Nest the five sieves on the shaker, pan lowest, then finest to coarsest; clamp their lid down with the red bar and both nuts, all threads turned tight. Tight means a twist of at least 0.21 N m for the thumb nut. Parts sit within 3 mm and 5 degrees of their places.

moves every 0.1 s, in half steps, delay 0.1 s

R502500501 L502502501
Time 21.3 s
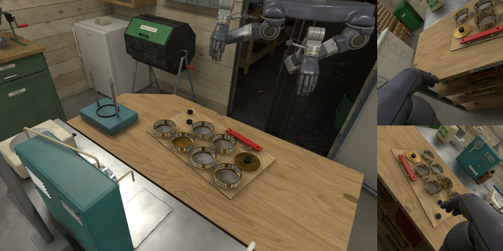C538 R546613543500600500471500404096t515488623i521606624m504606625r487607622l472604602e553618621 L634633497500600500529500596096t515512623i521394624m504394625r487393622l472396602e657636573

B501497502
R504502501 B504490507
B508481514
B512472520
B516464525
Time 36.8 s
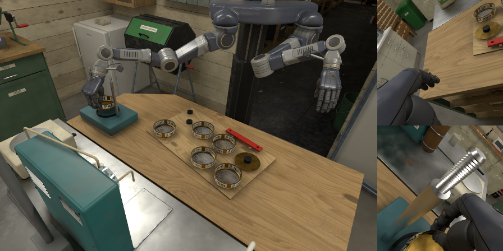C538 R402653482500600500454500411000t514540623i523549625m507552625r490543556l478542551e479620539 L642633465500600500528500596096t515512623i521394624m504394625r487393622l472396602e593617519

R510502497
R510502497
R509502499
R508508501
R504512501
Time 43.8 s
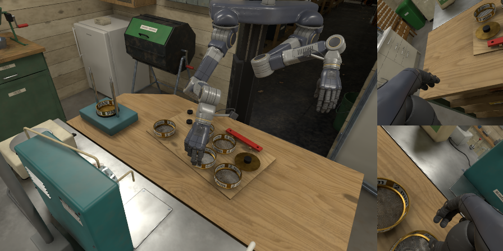C538 R515663409500600500462500408027t515526624i524567625m506567625r490540566l478539559e513642506 L642633465500600500528500596096t515512623i521394624m504394625r487393622l472396602e593617519

R501500503
hold
R503510503
R504526506
R502538507
R501540504
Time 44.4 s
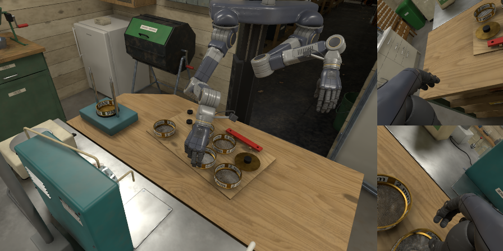C538 R515668410500600500462500408027t515526624i524567625m506567625r490540566l478539559e514644508 L642633465500600500528500596096t515512623i521394624m504394625r487393622l472396602e593617519

R501530503
hold
hold
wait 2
Rt500504500i500497500m500496500
Rt500505500i500496500
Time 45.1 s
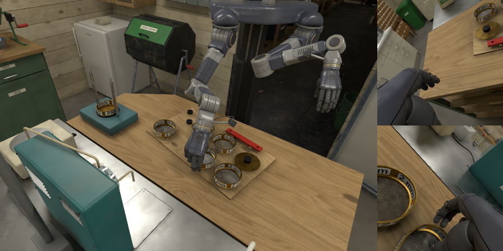C538 R515672410500600500462500408026t515526624i524567625m506567625r490540566l478539559e515645509 L642633465500600500528500596096t515512623i521394624m504394625r487393622l472396602e593617519

Ri500496500m500495500
Rt500504500i500496500m500495500
Rt500504500i500496500m500495500
Ri500496500m500495500
Rt500504500i500495500m500495500
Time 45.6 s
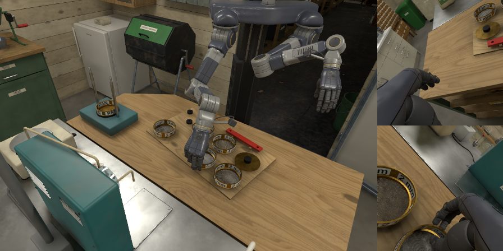C538 R515672410500600500462500408012t515533624i524561625m506559625r490540566l478539559e515645509 L642633465500600500528500596096t515512623i521394624m504394625r487393622l472396602e593617519

Rt500504500i500495500m500495500
Rt500504500i500495500m500495500
Rt500504500i500495500m500495500
R501502503t500504500i500495500m500496500
Ri500495500m500499500
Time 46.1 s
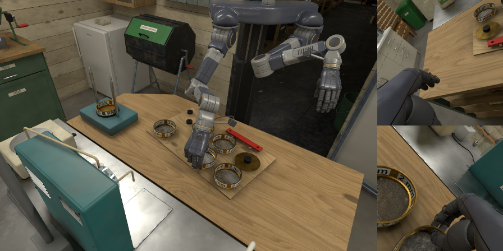C538 R515672410500600500462500408001t515538624i524554626m506553626r490540566l478539559e515645509 L642633465500600500528500596096t515512623i521394624m504394625r487393622l472396602e593617519

Rt501513495i498495497m499494496r500500499l501500499
Rt503526488i497489494m499487492r500500497l501500497
Rt505535480i495484491m498483489
Rr500500497
R502498501t503534481m496482490r500500497l501501498
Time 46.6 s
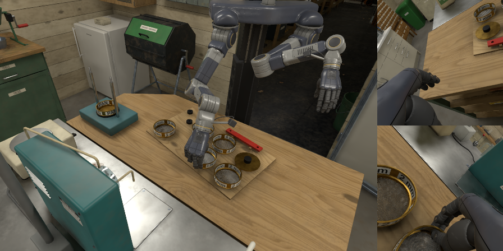C538 R515672410500600500461500408000t517540624i528551624m508552625r490540563l479539557e515645509 L642633465500600500528500596096t515512623i521394624m504394625r487393622l472396602e593617519

R500492500i492486493l501501498
R499484502t504531484i492487494m498483491r500500497l501501498
R501474503t504525489i493490496m499487493r500500497l500500498
R501464503l500500498e489482490
R501462503501500498500t504528486i496486494m499486492r500501497l500500498
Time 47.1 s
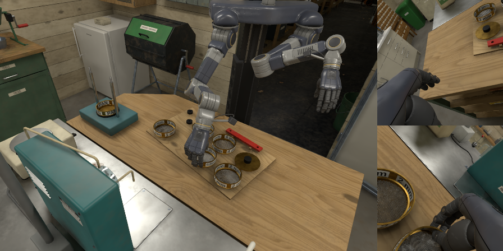C538 R515668410500600500462499408000t516540624i524552625m507551625r490540559l479540554e514643507 L642633465500600500528500596096t515512623i521394624m504394625r487393622l472396602e593617519

R501464503t504533483i497485492m497485491l500501498
R502478501t504536480i496484491m497484490
R502492501i494485492r500501499
Ri493488494m498483489l500501499
Ri495486493r499501499
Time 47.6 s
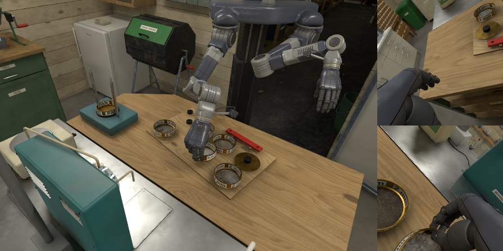C538 R515662410500600500461500408000t515540624i522552625m506551625r490541557l478541551e513641506 L642633465500600500528500596096t515512623i521394624m504394625r487393622l472396602e593617519

hold
hold
R481494519
R461488537500502500500
R444484556
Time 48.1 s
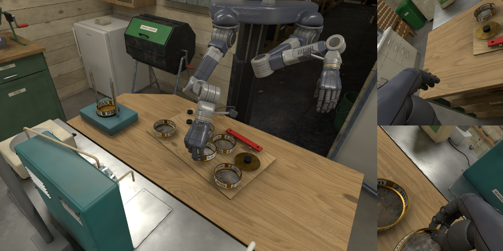C538 R512661412500600500461500408000t516539624i527550624m506551625r490542556l478542551e511643509 L642633465500600500528500596096t515512623i521394624m504394625r487393622l472396602e593617519

R435482570502504501500
R429482579502504501500
R430480581500504500500e474518554
R432480584500504500500e477514553
R432482584502504501500t505536480i492485493m499484490r500501500e484512552
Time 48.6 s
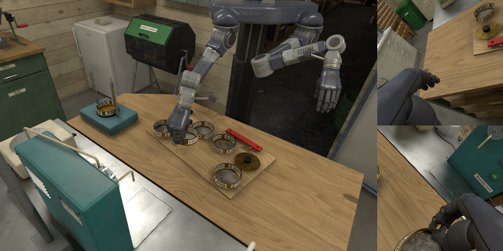C538 R494656432500600499458499409000t516539624i527550624m506551625r490542556l478542551e505648523 L642633465500600500528500596096t515512623i521394624m504394625r487393622l472396602e593617519

R432484584502504501500e487510548
R432486582502504501500e488510547
R430486581502504501500e486506544
R432486584
R432486584501504498500
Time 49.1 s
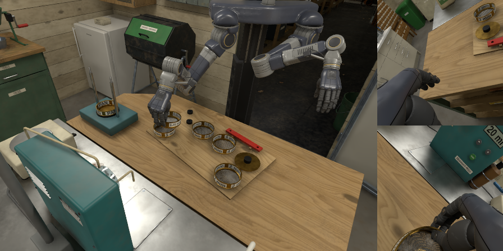C538 R472652457499600500454500411000t516540624i524551625m506551625r490543556l478542551e502651537 L642633465500600500528500596096t515512623i521394624m504394625r487393622l472396602e593617519

R432486584500504500500
R430486583502504501500
R430486583502504501500
R430484583500504500500e480488538
R430486581e478484537
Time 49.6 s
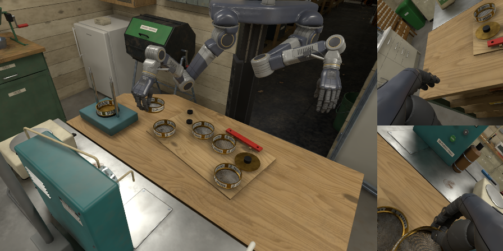C538 R452648480500600500451500413000t516540624i524551625m506551625r490543556l478542551e498649547 L642633465500600500528500596096t515512623i521394624m504394625r487393622l472396602e593617519

R429486581502502501500e478480532
R425486577e475476527
R418486568500502500500e470468523
R412486556500500500500e464460517
R411486530e458448504
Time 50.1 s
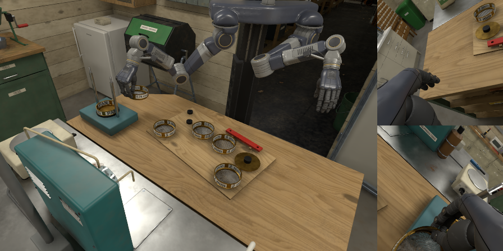C538 R432644498500600500450500413000t516540624i524551625m506551625r490543556l478542551e490641554 L642633465500600500528500596096t515512623i521394624m504394625r487393622l472396602e593617519

R410488502500496500500
R414494467500494500500
R423500443501492503500t504535480i495483491m499484491
R434508434
R446516438
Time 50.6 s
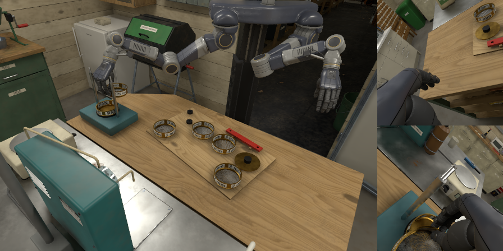C538 R407643490500600500455501411000t516540624i524551625m506551625r490543556l478542551e479622545 L642633465500600500528500596096t515512623i521394624m504394625r487393622l472396602e593617519

R464524457
R483524477
R495516490
hold
hold
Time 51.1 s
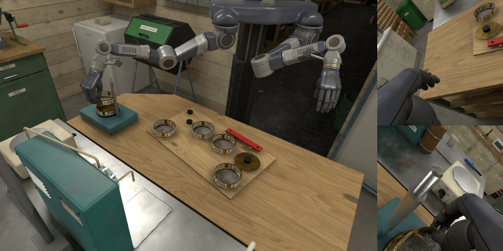C538 R401648483500600501455500411000t516540624i524551625m506551625r490543556l478542551e478616539 L642633465500600500528500596096t515512623i521394624m504394625r487393622l472396602e593617519

hold
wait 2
R504498501
R506498500
hold
hold
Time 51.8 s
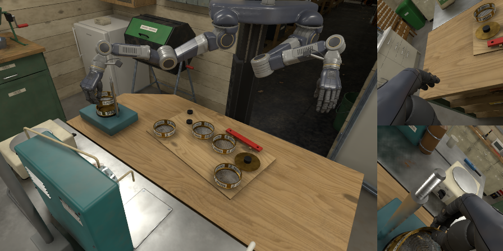C538 R401648483499600500455500411000t516540624i524551625m506551625r490543556l478542551e478617539 L642633465500600500528500596096t515512623i521394624m504394625r487393622l472396602e593617519

hold
R503502499
R502506494
R503512497
R504516501
R503518503
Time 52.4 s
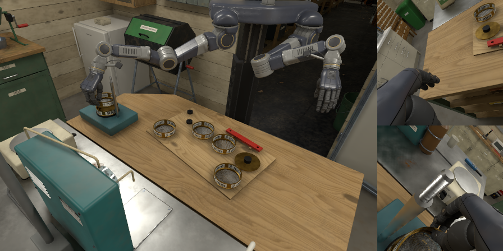C538 R402650482499600501455500411000t516540624i524551625m506551625r490543556l478542551e479618538 L642633465500600500528500596096t515512623i521394624m504394625r487393622l472396602e593617519

R501516503
R502514505
R504512506
R504508506
R502508505
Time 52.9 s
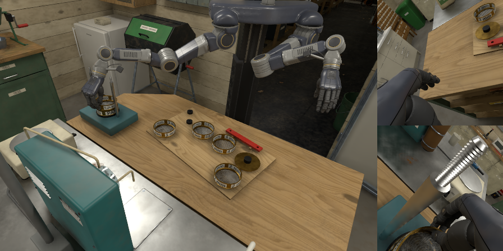C538 R402654482499600500455500411000t516540624i525551625m506551625r490543556l478542551e479620538 L642633465500600500528500596096t515512623i521394624m504394625r487393622l472396602e593617519

R501508503
R501504498
R501500498
R502502501
hold
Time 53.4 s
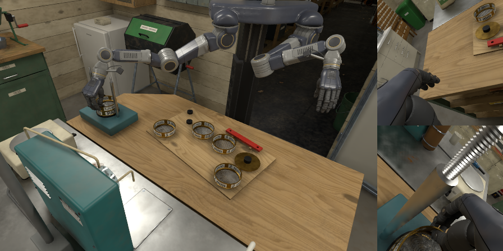C538 R401656482499600501455500411000t516540624i525551625m506551625r490543556l478542551e479620538 L642633465500600500528500596096t515512623i521394624m504394625r487393622l472396602e593617519

hold
R501502503498500499500t501519492i497491496m499492495
Rt500499500i500499500m500499500
Rt500499500i500502500m500501500
Rt500498500i500503500m500503500
Rt500498500i500504500m500504500
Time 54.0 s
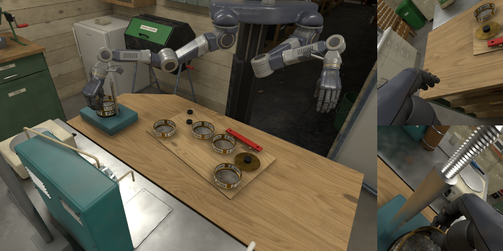C538 R401656482500600500455500411001t516537624i525553625m506553625r490543556l478542551e479620538 L642633465500600500528500596096t515512623i521394624m504394625r487393622l472396602e593617519

Rt500493500i501510500m500510500r500499502l500499501
Rt500488500i500513500m500514500r500499504l501497503
Rt499491500i499511500l501498505
Rr500499507
Rm501502500r500499505l500500502
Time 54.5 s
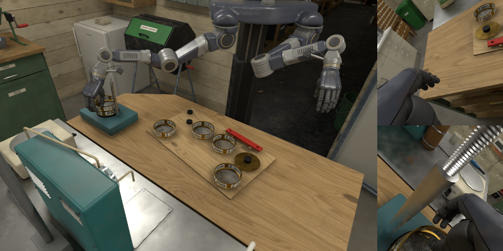C538 R401656482500600500455500411025t515527624i524567625m506567625r490541561l479539555e479620538 L642633465500600500528500596096t515512623i521394624m504394625r487393622l472396602e593617519

R504488501r500499505l500501503
R504470501r500500502
R503458503r500500502l500500503
R506454506500502500500
R519458518500506500500
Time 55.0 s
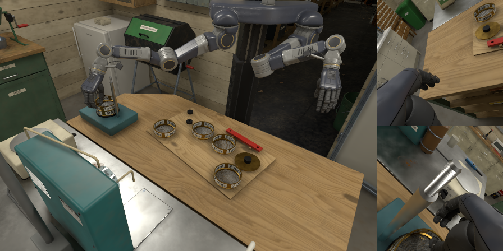C538 R402648483500600500454500411026t515526624i524567625m507568625r490540566l478540559e478618539 L642633465500600500528500596096t515512623i521394624m504394625r487393622l472396602e593617519

R538464535500510500500
R556478556500514500500l501500501e519562554
R567490573501516498500
R577502570499512497500
R585508552499508497500
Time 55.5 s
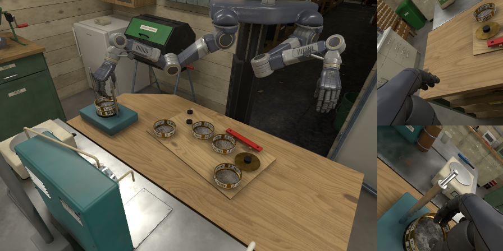C538 R417643497499600499444499417026t515526624i524567625m507568625r490540566l479539560e485634551 L642633465500600500528500596096t515512623i521394624m504394625r487393622l472396602e593617519

R593512525501504498500
R599512495501498498500
R601514473501496498500e539544499
R600514457501494498500e534536493
R596512452501492498500e533530486
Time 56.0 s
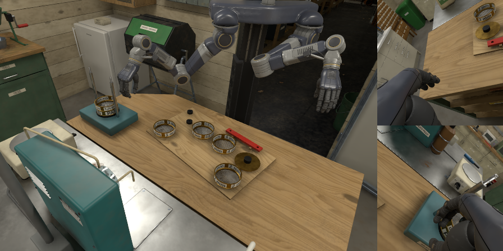C538 R443645495499600499444499417026t515526624i524567625m507568625r490540566l479539560e497649554 L642633465500600500528500596096t515512623i521394624m504394625r487393622l472396602e593617519

R594512451501492498500e529526483
R594512451501492498500
R594512451500492500500
R592512450498492499500
R592512450499494497500
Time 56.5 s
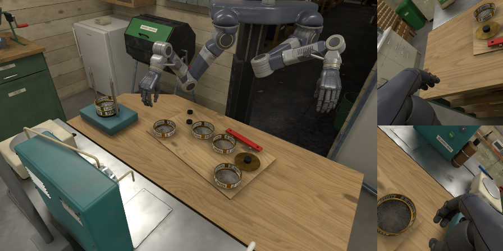C538 R469649481500600499450499413026t515526624i524567625m507568625r490540566l479539560e506656548 L642633465500600500528500596096t515512623i521394624m504394625r487393622l472396602e593617519

R592512450500494500500
R592512450500492500500e518510481
R592512450500492500500e514506479
R592512450500494500500e515506476
R592516450500494500500e516504472
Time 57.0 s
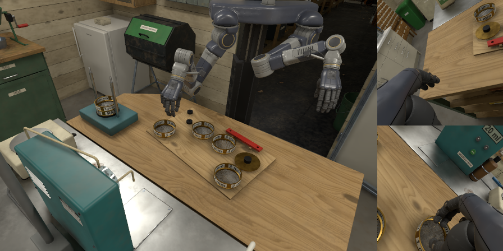C538 R497652465500600500456500410026t515526624i524567625m507568625r490540566l479539560e511658542 L642633465500600500528500596096t515512623i521394624m504394625r487393622l472396602e593617519

R592518452498492499500e516504472
R586524455498492499500
R576532459500494500500
R555538471
R528540487
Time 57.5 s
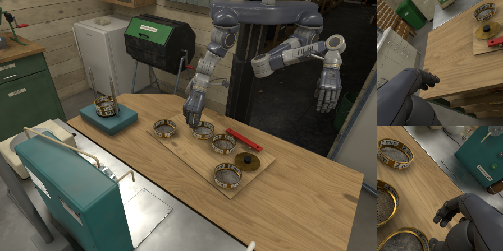C538 R516659455499600500461500408026t515526624i524567625m507568625r490540566l479539560e516660536 L642633465500600500528500596096t515512623i521394624m504394625r487393622l472396602e593617519

R510530497498498499500
R502514501
R501504503
hold
hold
hold
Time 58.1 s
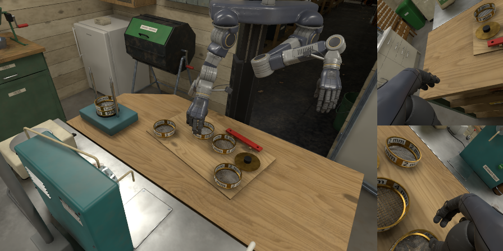C538 R517663454500600499462499408026t515526624i524567625m507568625r490540566l479539560e519662538 L642633465500600500528500596096t515512623i521394624m504394625r487393622l472396602e593617519

hold
R499500502
hold
R499502502
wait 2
R503518503
R503536503503500499500
R501542503
R501536503
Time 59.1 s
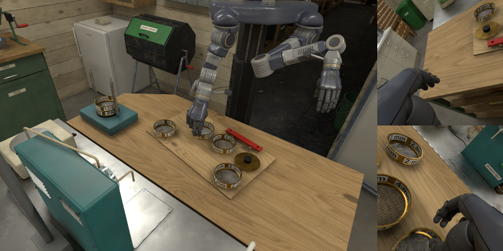C538 R517668454500600500462501408026t515526624i524567625m507568625r490540566l479539560e523664541 L642633465500600500528500596096t515512623i521394624m504394625r487393622l472396602e593617519

R501522503
R501508503
hold
hold
Rt500504500i500496500m500495500
hold
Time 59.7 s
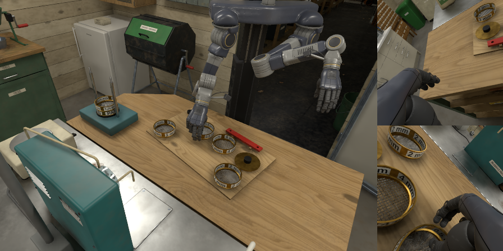C538 R517672454500600500462501408026t515526624i524567625m507568625r490540566l479539560e525665543 L642633465500600500528500596096t515512623i521394624m504394625r487393622l472396602e593617519

Rt500504500i500496500m500495500
Rt500504500i500496500m500495500
Ri500496500m500495500
Rt500504500i500496500m500495500
Rt500504500i500496500m500495500
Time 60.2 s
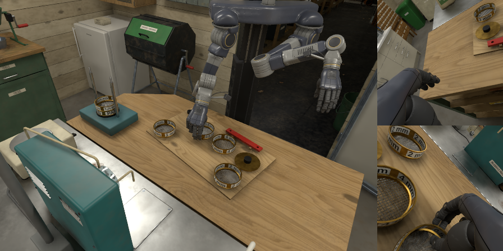C538 R517672454500600500462501408013t515532624i524560625m507559625r490540566l479539560e525665543 L642633465500600500528500596096t515512623i521394624m504394625r487393622l472396602e593617519

Rt500504500i500496500m500495500
Rt500504500i500496500m500495500
Rt500504500i500495500m500494500
Rt500504500i500495500
Rt500501500i500495500m500499499
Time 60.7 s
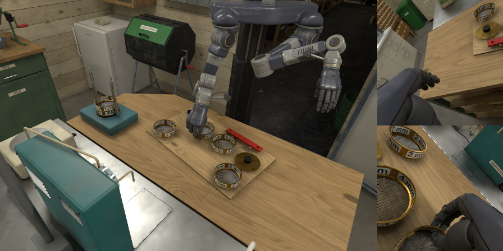C538 R517672454500600500462501408001t515537624i524554625m507553626r490540566l479539560e525665543 L642633465500600500528500596096t515512623i521394624m504394625r487393622l472396602e593617519

Rt501513495i498495498m499493496r500500498l500500499
Rt503526488i497490495m498487492r500500497l500500497
Rt505536480i495485491m498482489
Rr500500497
Rm498482489r500500497l501501498
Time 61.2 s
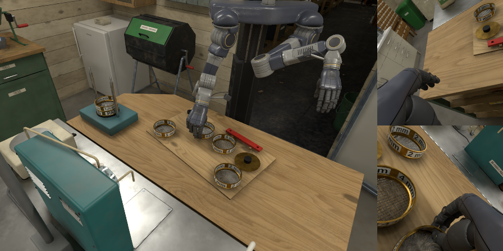C538 R517672454500600500462501408000t516540624i526551624m506551625r490540564l479540557e525665543 L642633465500600500528500596096t515512623i521394624m504394625r487393622l472396602e593617519

Ri493487493l501501498
R501496503r500500497l501501498
R501490503t503527487i493489495m499485492r500500497l500500498
R500480500t502524490i495490496m499487493l500500498
R500470500r500501497l500500498e474488484
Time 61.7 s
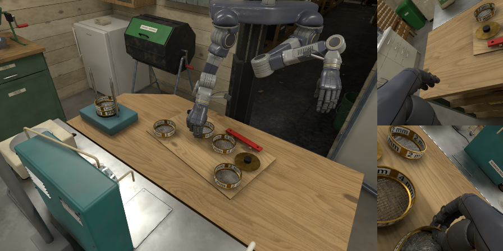C538 R517670454500600500462500408000t515540624i524553625m504550625r490540559l479540554e523664542 L642633465500600500528500596096t515512623i521394624m504394625r487393622l472396602e593617519

R501464503t503524489i497488494l500501498e471484481
R501462503t503528486i496486493m503488493r500501498
R501470503t504532483i495484492m503486491r500501498l500501498
Rt504535481i495483492m502485491
Rr499501499
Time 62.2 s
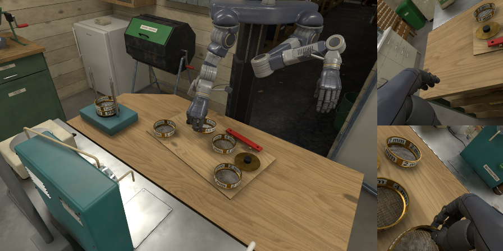C538 R517662454500600500462500408000t516540624i526551624m505550625r490542556l478542551e518661537 L642633465500600500528500596096t515512623i521394624m504394625r487393622l472396602e593617519

Rr499502500
hold
R491494507500502500500
R471484515500504500500
R447474528500504500500
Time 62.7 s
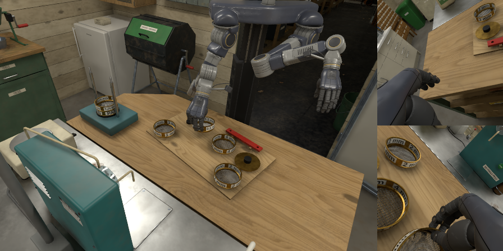C538 R516661455500600500461500408000t516539624i527550624m506551625r490543556l478542551e517661538 L642633465500600500528500596096t515512623i521394624m504394625r487393622l472396602e593617519

R426468539500504500500
R415470548500504500500
R410472550500504500500e472490524
R409476552502504501500e470488525
R409478552502504501500e470486523
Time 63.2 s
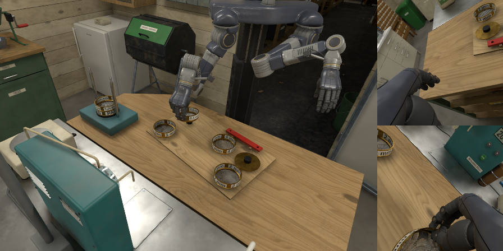C538 R491653468500600500457500410000t516539624i527550624m506551625r490543556l478542551e510658543 L642633465500600500528500596096t515512623i521394624m504394625r487393622l472396602e593617519

R409478552500504500500e471486521
R409478552499504502500e469484521
R409478552499504502500e467480520
R409478552500504500500t502535480i492485492e467476520
R409478552502504501500e465474519
